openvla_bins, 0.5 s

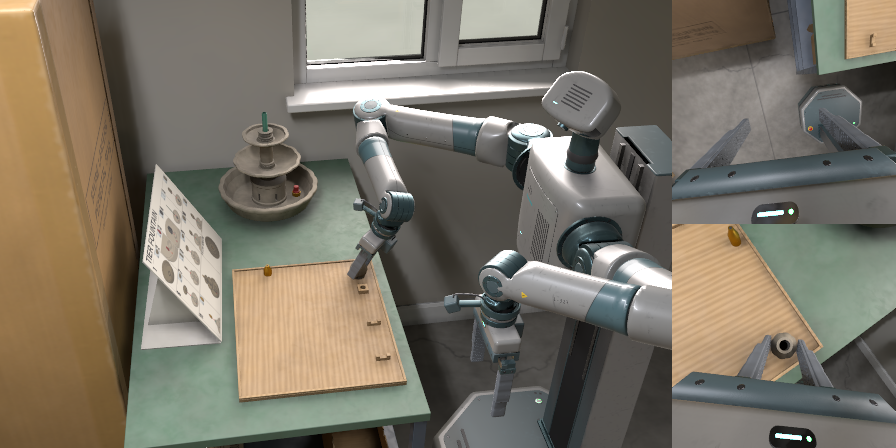R 60 116 2056, -34 61 71, 55 -48 68, 48. L 286 298 1460, 0 81 58, -12 -58 81, 128. Base. Camera 1321, 0 -82 -58

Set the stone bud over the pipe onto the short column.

122 98 117 127 130 129 75 128 128 128 128 128 128 255 128 128 128
